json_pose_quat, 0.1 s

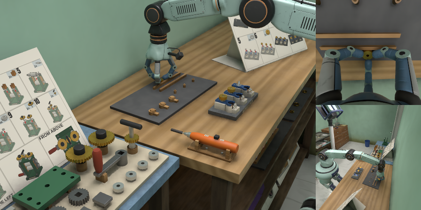R 680 31 19, 1 0 -100, 56 83 0, 21, tips 0 -21 132, 16 9 132, -13 8 132. Base. Camera -14 1125 584, 48 -75 -46, -85 -53 -2
{"arm": {"position": [0.680, 0.031, 0.019], "rotation": [0.005, 0.295, 0.955, 0.000], "gripper": 0.021, "thumb": [0.000, -0.021, 0.132], "index": [0.016, 0.009, 0.132], "middle": [-0.013, 0.008, 0.132]}, "base": [0.000, 0.000, 0.000]}

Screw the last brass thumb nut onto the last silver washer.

{"arm": {"gripper": 0.005, "thumb": [0.000, -0.018, 0.131], "index": [0.012, 0.006, 0.130], "middle": [-0.011, 0.006, 0.130]}}
